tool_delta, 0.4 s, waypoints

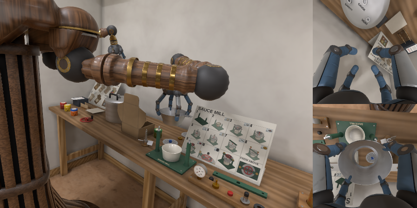R 117 284 938, 1 100 1, -13 -1 99, 143, tips 0 -83 179, 79 0 179, 0 80 179, -79 0 179. L -329 75 1564, 13 94 31, -64 32 -70, 69, tips 0 45 179, 45 0 179, 0 -44 179, -44 0 178. Base. Camera 1304, 2 25 97, 100 -8 0

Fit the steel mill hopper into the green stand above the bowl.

R502421542501501503485t500510500i484500500m500483499r516500499 L500500499500500500499t500500500i500500500m500500500r500500500 B500500500
